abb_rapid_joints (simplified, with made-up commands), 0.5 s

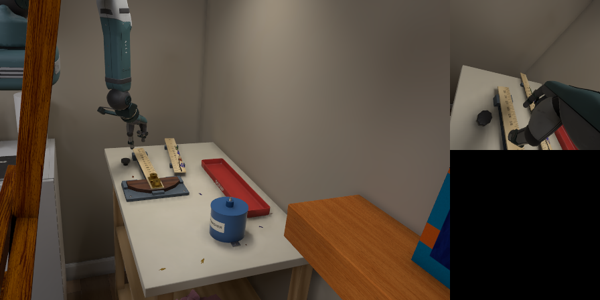R joints -46 74 104 -41 2, 407 382 105, 4 8 -100, 72 69 9, 35, tips 15 12 124, 15 81 125, 6 43 74. Torso joints 936. Camera 166 -987 618, 38 86 -36, 92 -37 8
MoveAbsJ [-45.9,74.3,104.1,-40.6,2.4], v10, fine, tool0;
g_MoveTo 35.0;
Set_thumb [15.1,12.3,124.4];
Set_index [15.2,81.1,125.5];
Set_middle [6.4,43.4,73.9];
Set_torso [936.2];

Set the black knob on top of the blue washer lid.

MoveAbsJ [-51.9,81.9,94.5,-33.5,0.1], v200, fine, tool0;
g_MoveTo 35.2;
Set_thumb [14.9,12.2,124.4];
Set_middle [6.4,44.2,73.5];
